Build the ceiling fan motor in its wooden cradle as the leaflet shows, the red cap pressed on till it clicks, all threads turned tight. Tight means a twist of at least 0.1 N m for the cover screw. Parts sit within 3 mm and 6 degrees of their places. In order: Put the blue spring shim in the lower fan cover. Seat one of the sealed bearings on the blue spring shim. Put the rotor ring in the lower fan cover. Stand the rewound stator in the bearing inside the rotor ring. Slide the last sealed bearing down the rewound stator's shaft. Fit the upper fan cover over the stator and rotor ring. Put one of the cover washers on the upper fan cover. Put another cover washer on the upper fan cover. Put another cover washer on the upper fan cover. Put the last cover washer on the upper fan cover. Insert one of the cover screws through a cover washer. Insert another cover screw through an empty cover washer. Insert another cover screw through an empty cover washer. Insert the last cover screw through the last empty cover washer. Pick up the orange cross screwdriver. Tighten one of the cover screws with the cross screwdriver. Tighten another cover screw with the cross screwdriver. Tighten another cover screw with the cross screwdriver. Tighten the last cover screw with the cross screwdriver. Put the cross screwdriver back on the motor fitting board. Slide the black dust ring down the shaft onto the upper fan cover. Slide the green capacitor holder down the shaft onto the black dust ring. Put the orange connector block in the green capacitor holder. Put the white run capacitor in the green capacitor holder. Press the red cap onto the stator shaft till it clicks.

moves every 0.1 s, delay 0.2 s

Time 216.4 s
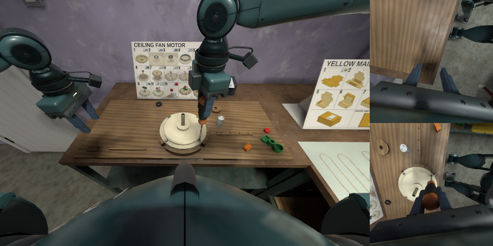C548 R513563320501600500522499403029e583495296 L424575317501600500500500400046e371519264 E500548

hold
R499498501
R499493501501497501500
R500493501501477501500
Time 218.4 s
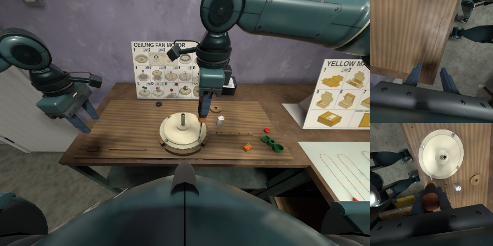C548 R513561320500600500496500600029e587513304 L424575317501600500500500400046e371518263 E500548

R500500500500442500500
R500500500500443500500e499509503
R500500500501443500500
R500500500501442500500
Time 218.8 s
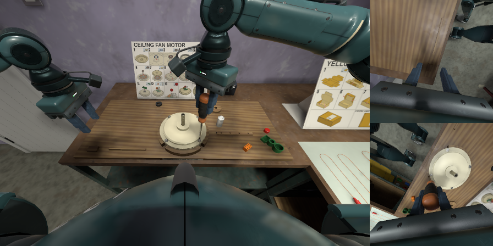C548 R513561320501600500422501563029e586518306 L424575317501600500500500400046e371518263 E500548

R500500500500443500500e500508502
R500500500500443500500e500501500
R500500500500442500500e502495498
R500499500500442500500
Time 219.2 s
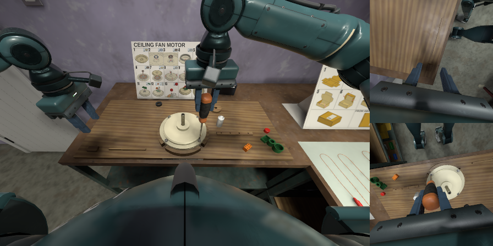C548 R513561320500600500402500482029e586521307 L424575317501600500500500400046e371518263 E500548

R500499500500447500500
R500500500500467500500
R500500500500487500500
R500500500
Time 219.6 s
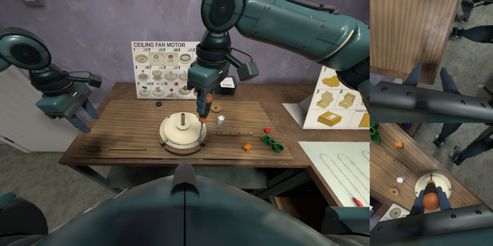C548 R513561320500600500443500418029e586522307 L424575317501600500500500400046e371518263 E500548

hold
R500500500500499500500
R500501500500491500500e502498499
R500503500500484500500
